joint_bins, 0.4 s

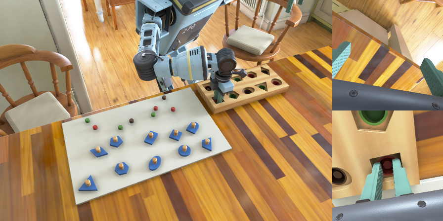R joints 111 52 -75 98 -93 100 -23, 527 -304 42, 0 0 -100, 93 -37 0, 17. L joints 151 49 -95 93 113 -108 47, 487 291 246, 0 0 -100, 0 100 0, 110. Torso joints 395. Base. Camera 951 -1018 853, -49 46 -74, 69 73 0

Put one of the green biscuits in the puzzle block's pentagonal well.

135 147 136 139 138 140 122 70 128 128 128 128 128 128 129 255 128 128 128 128
